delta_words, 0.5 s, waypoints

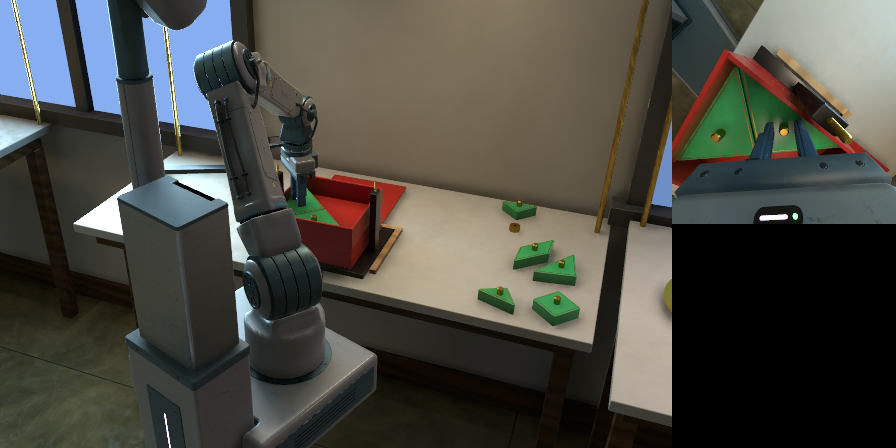R -88 824 1546, 0 100 0, -39 0 92, 28. Base. Camera 939, 0 50 87, 100 0 0

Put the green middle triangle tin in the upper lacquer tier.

R right 20 up 40 tipaway 0 B500500500
